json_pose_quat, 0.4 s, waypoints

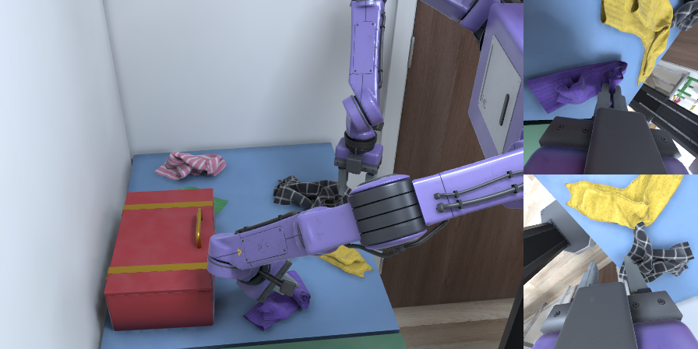R 354 -106 119, 0 -1 -100, 96 -28 0, 48. L 487 133 46, -47 -44 -77, -56 -52 64, 9. Base. Camera 435 950 890, 10 -82 -57, -99 -11 -2
{"right": {"position": [0.354, -0.106, 0.119], "rotation": [0.002, 0.800, 0.600, -0.002], "gripper": 0.048}, "left": {"position": [0.487, 0.133, 0.046], "rotation": [0.313, 0.861, -0.377, -0.136], "gripper": 0.009}, "base": [0.000, 0.000, 0.000]}

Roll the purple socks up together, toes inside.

{"right": {"position": [0.354, -0.107, 0.119], "rotation": [0.002, 0.800, 0.600, -0.003]}, "left": {"position": [0.491, 0.136, 0.043], "rotation": [0.299, 0.866, -0.379, -0.129], "gripper": 0.007}}
